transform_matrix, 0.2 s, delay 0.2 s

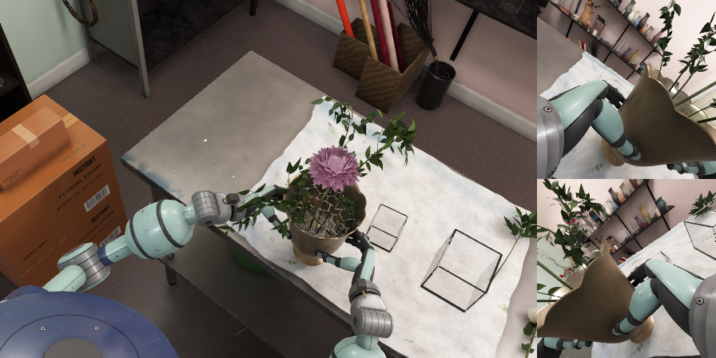R 557 -247 1058, 44 84 -32, 87 -49 -9, 90, tips 12 -4 124, 20 103 124, 2 97 125, -12 92 122. L 590 -139 1052, -4 -95 -31, -99 1 10, 91, tips 11 9 123, 19 -100 125, 3 -94 125, -12 -90 122. Camera -49 -206 2093, 56 13 -82, 35 -93 9
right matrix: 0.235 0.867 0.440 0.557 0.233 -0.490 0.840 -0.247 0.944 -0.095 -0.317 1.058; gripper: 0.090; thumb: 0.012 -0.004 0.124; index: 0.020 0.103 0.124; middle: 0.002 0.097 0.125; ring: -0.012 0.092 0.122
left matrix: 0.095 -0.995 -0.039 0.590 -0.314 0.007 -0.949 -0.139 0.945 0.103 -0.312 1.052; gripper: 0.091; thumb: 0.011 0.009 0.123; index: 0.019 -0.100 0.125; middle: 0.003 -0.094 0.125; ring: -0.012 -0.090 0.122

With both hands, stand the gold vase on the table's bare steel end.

right matrix: 0.224 0.875 0.430 0.558 0.231 -0.476 0.849 -0.234 0.947 -0.091 -0.308 1.061; gripper: 0.075; thumb: 0.018 0.001 0.126; index: 0.021 0.094 0.126; middle: 0.004 0.092 0.125; ring: -0.012 0.091 0.122
left matrix: 0.088 -0.995 -0.045 0.588 -0.303 0.016 -0.953 -0.142 0.949 0.098 -0.300 1.058; gripper: 0.076; thumb: 0.020 0.000 0.126; index: 0.021 -0.095 0.126; middle: 0.004 -0.089 0.125
